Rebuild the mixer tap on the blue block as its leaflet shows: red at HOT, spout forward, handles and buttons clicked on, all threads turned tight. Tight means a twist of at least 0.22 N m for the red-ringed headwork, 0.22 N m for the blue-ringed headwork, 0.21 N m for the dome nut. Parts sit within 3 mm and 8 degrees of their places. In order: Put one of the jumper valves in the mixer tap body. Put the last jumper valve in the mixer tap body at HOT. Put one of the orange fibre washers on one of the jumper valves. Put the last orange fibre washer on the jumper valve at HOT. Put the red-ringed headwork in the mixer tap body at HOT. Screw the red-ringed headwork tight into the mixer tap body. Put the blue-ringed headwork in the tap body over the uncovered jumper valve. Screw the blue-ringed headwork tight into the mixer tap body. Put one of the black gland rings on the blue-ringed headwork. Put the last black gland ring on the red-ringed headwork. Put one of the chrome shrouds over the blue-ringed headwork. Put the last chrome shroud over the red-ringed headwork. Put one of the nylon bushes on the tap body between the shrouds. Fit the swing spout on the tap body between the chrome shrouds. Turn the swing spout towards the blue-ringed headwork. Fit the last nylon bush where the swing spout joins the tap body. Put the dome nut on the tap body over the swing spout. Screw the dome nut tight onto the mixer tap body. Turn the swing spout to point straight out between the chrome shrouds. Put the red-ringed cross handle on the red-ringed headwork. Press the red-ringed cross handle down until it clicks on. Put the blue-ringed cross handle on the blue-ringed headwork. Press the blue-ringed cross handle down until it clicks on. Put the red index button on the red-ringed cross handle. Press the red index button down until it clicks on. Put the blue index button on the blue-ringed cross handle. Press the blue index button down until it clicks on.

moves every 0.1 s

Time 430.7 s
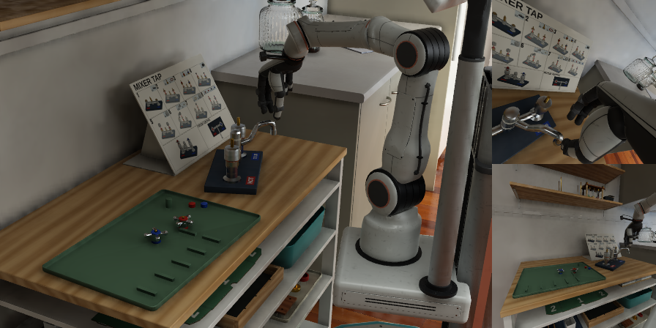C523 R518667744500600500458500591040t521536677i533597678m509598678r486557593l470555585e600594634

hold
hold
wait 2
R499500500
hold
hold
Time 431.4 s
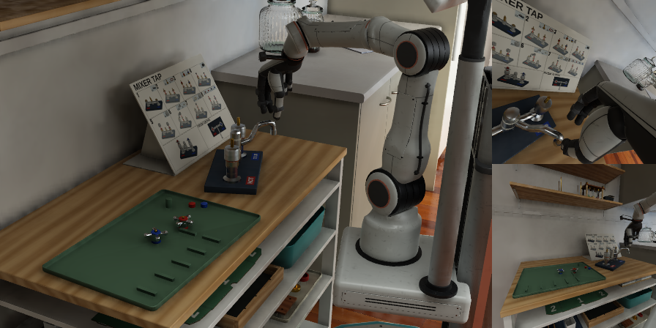C523 R518668744500600500458500591040t521536677i533597678m509598678r486557593l470555585e600594634

hold
R504501494500506500500
R507504490500510500500
R506512491500508500500
R502520496
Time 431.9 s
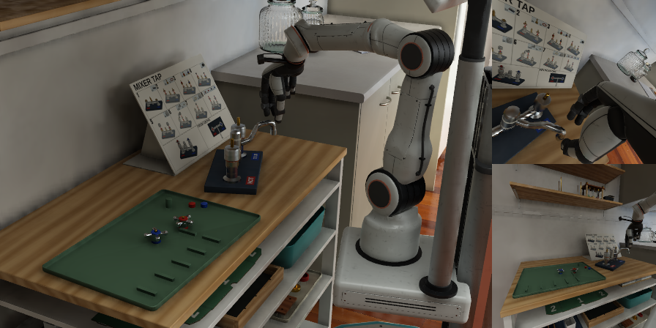C523 R520670741499600500468499595040t521536677i533597678m509598678r486557593l470555585e602594632

R500525499
R501524500
R501519499
R500514499
R500507500
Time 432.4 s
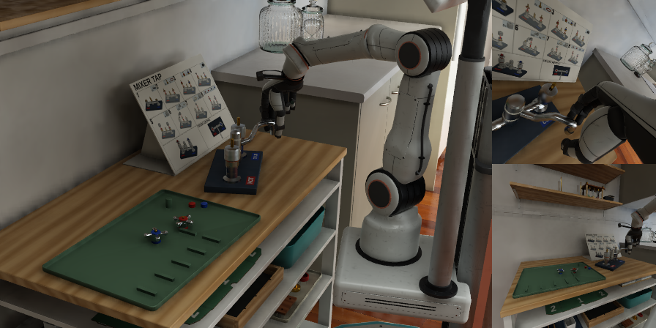C523 R520681741500600500468500595040t521536677i533597678m509598678r486557593l470555585e601594634

hold
hold
hold
Rt500507500i500494500m500495500
hold
Rt500507500i500494500m500495500
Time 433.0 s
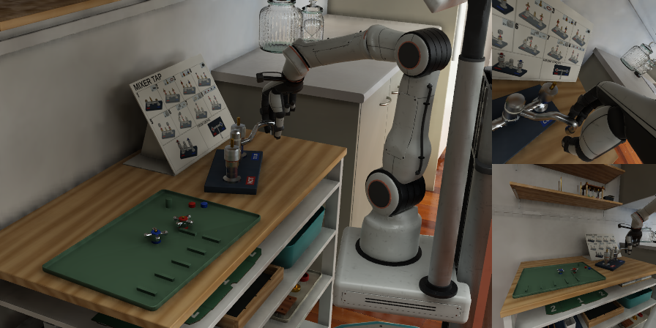C523 R520682741500600500468500595029t521542677i533592678m509593678r486557593l470555585e600594634

Rt500506500i500494500m500495500
Rt500506500i500494500m500495500
Rt500506500i500494500m500495500
Rt500506499i500494499m500495500
Rt500501499i500494500m500495500
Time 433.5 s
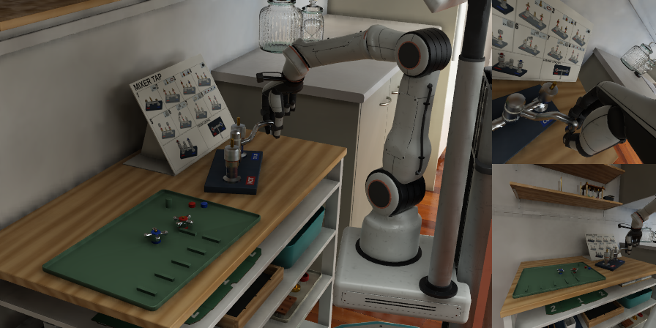C523 R520682741500600500468500595015t521548677i534584678m509586678r486557593l470555585e601594634

Ri500497500m500495500
Ri500500499m500495500
Ri500501499m500495500
Rm500495500
Rm500495500
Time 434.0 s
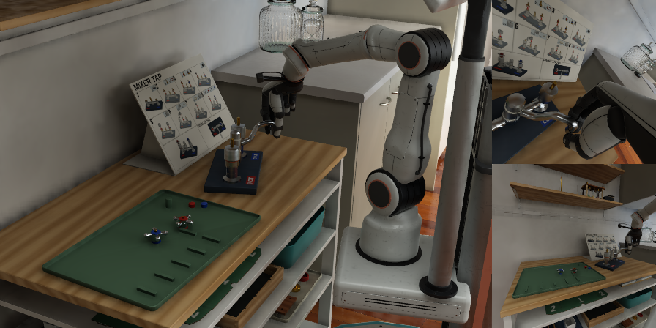C523 R520682741500600500468500595012t521547677i534583678m509578678r486557593l470555585e600594634

Rm501500500
Rt501510498i499496499m500497498r500500499l500500498
Rt502519495i498492498m500493496r500500496l500500496
Rt502524492i498490497m499490495l501500496
Rt502518494i498492497m499492496r500500496l501501496
Rt502519494i498490497m499491496r500500496l501501496
Rt502520493r499500496
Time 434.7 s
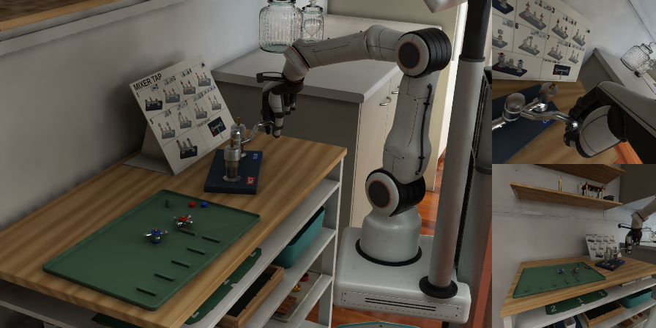C523 R520682741500600500468500595008t521550676i533583678m508576677r486557588l470556579e601594634

Rt502523492i498488496m500491496r499501496l500501497
Rt502526491i498487495m500491495r500501496l500501497
Rt503527490i497486495m499490495r500501496l500501497
Rr500501496l500501497
Ri497486495
